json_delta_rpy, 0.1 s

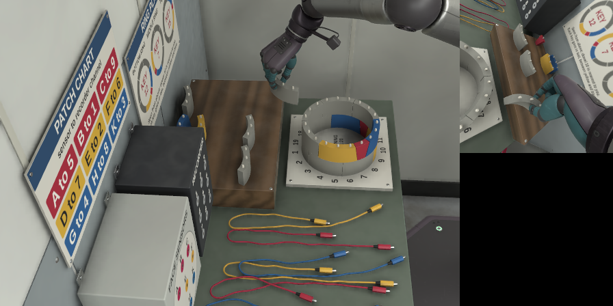R 609 -109 89, 9 -18 -98, 75 65 -5, 4, tips 15 33 124, 16 60 125, 7 45 63, -10 42 57, -22 41 51. Base. Camera 522 1101 1064, 13 -69 -71, -99 -12 -7

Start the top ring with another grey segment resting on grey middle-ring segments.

{"arm": {"position": {"x": -6.8, "y": 7.9, "z": 3.3}, "rotation": {"roll": 0.3, "pitch": 0.1, "yaw": -3.7}, "grip": 0.00}}
